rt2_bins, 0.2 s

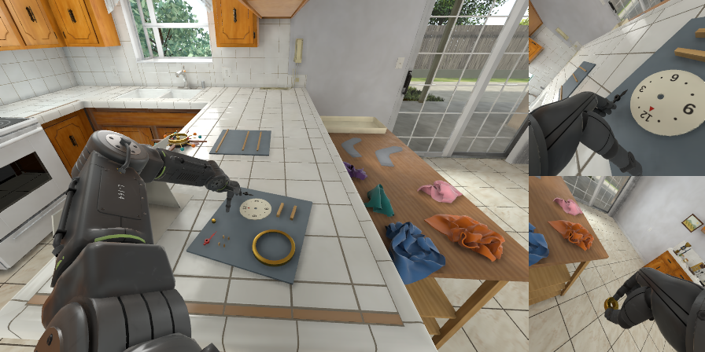R 741 -201 108, 0 0 -100, 95 -32 0, 8, tips 14 26 104, 12 56 106, 5 38 53, -9 36 47, -18 35 42. L 466 629 32, 1 0 -100, -87 -49 -1, 81, tips 13 12 103, 18 -90 104, 2 -90 105, -10 -91 101, -24 -89 85. Base. Head 48 33. Camera 114 70 568, 56 62 -54, 74 -67 0

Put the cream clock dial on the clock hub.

0 128 127 128 128 128 128 255 128 128 128 128 128 128 128 128 128 128 128 128 128 128 128 146 101 129 128 128 128 0 128 128 128 128 128 128 128 128 128 128 128 128 128 128 128 128 128 128 128 128
